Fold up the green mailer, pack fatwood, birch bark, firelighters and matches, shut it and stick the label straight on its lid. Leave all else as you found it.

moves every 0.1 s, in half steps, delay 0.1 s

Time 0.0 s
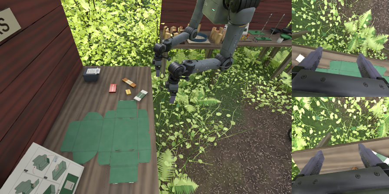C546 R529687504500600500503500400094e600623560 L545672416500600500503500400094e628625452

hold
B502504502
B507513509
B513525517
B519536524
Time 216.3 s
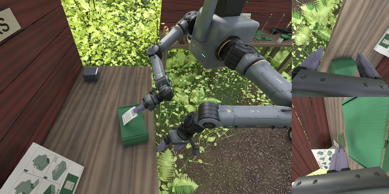C546 R487674386416550479548587512000e520631486 L530672326459590489412457478088e628590317

R506530503
R508528501
R512528504
R514528504
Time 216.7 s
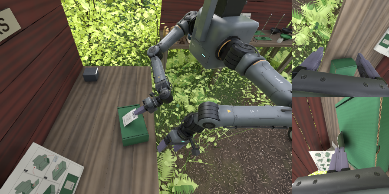C546 R488681386416550479548587512000e521633485 L530672326459590489412457478088e628590317

R515528504
R514528504
R510528502
R506528501
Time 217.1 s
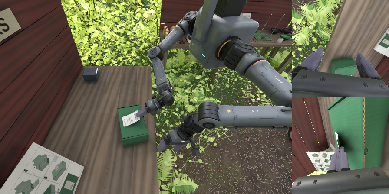C546 R491687387416550479548587512000e523634484 L530672326459590489412457478088e628590317

R504526501500500500507
R502516500
R500504500500500498509
R500498500
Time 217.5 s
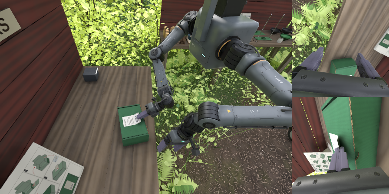C546 R492691387416550479548587512000e524635483 L530672326459590489412457478088e628590317

R500498500500500500512
R500498500
R502496500
R515498504
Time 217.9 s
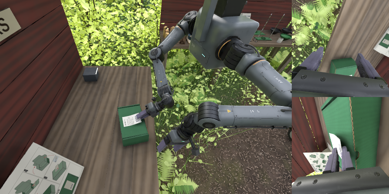C546 R492691387416550479549587512013e524635484 L530672326459590489412457478088e628590317

R529500509
R535500510
R531498509
R517500505
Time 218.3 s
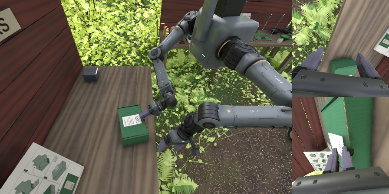C546 R498690389416550479549587512013e523635484 L530672326459590489412457478088e628590317

R506500501
hold
hold
R483480495503500484500
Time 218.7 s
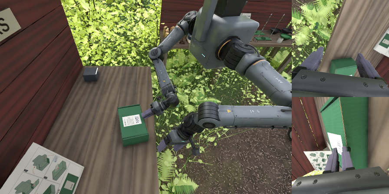C546 R500690389416550479549587512013e523635484 L530672326459590489412457478088e628590317

R463464490507500471500
R439476486508500473500
R424498482505500479500
R415512476503500480500
